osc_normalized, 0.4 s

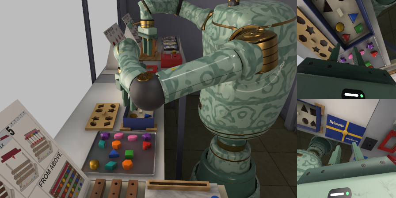R 380 -282 1072, 0 0 -100, 50 -87 0, 36. L 438 76 957, 1 0 -100, -66 75 -1, 37. Base. Camera 332 873 1367, 4 -90 -43, -100 -3 -1

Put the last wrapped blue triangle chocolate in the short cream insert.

[0.000, 0.000, 0.000, 0.000, 0.000, 0.000, 0.35, 0.086, 0.535, 0.001, 0.001, 0.001, 0.343, 0.32, 0.000, 0.000, 0.000]
